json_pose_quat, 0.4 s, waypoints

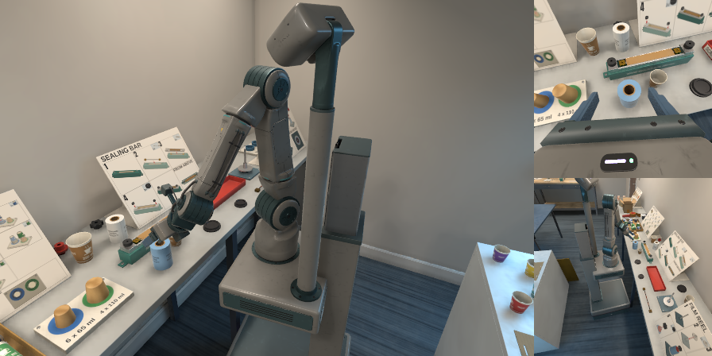R 349 207 142, 70 -22 -68, -29 -96 0, 90. Base. Camera -176 815 694, 28 -85 -44, -95 -32 1
{"arm": {"position": [0.349, 0.207, 0.142], "rotation": [0.060, 0.905, -0.136, 0.398], "gripper": 0.090}, "base": [0.000, 0.000, 0.000]}

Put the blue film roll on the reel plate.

{"arm": {"position": [0.386, 0.182, 0.053], "rotation": [0.068, 0.903, -0.151, 0.397]}, "base": [0.000, 0.000, -0.001]}
